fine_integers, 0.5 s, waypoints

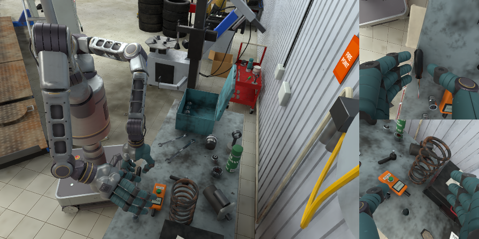R 373 -769 1057, 81 -7 -59, 20 -91 37, 164, tips 0 -98 232, 37 94 235, 0 94 235, -37 95 235. L 365 -513 872, 0 1 -100, 98 -21 0, 41, tips 0 36 232, 37 -33 234, 0 -33 234, -37 -33 234. Camera 374 -1330 1961, 19 74 -65, 98 -19 7
37255,-76910,105663,25438,5101,12749,16397,0,-9781,23150,3685,9446,23475,0,9446,23475,-3685,9485,23481,36502,-51328,87180,-24391,-19710,-65,4146,0,3647,23183,3685,-3327,23414,0,-3329,23414,-3685,-3345,23440

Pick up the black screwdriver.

37245,-76915,105643,25439,5098,12750,16471,0,-9791,23143,3685,9546,23478,0,9548,23477,-3685,9517,23477,36315,-51367,86025,-24362,-19866,-110,3526,0,3379,23199,3685,-3174,23494,0,-3176,23495,-3685,-3173,23494
